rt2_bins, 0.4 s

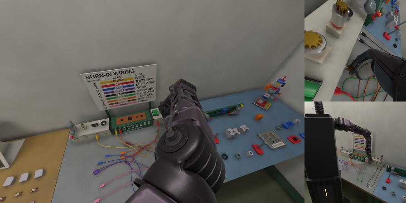R 240 -537 53, 29 22 -93, -81 -47 -36, 6, tips 12 31 105, 20 49 106, 5 50 104, -8 36 47, -18 35 43. Base. Head -60 46. Camera 91 -74 795, 35 -60 -72, -87 -50 0

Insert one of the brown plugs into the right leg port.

0 133 123 128 128 128 128 255 128 128 128 128 128 128 128 128 128 128 128 128 128 128 128 128 128 128 128 128
